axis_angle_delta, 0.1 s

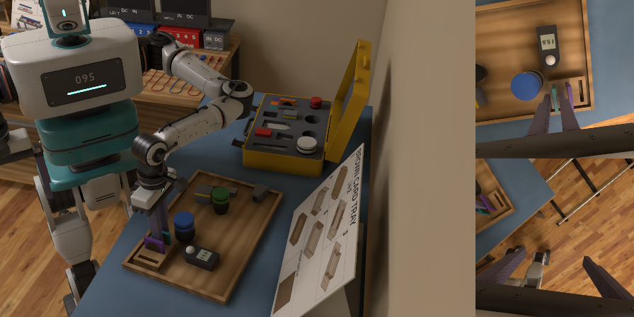R 372 -236 219, 0 0 -100, 0 -100 0, 128. L 458 54 58, 0 0 -100, 61 -79 0, 19. Base. Camera 1299 -187 934, -70 38 -60, 48 88 0

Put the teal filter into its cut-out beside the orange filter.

left position: 0.0 0.0 0.0; gripper: 0.0
base: 0.0 0.0 0.0
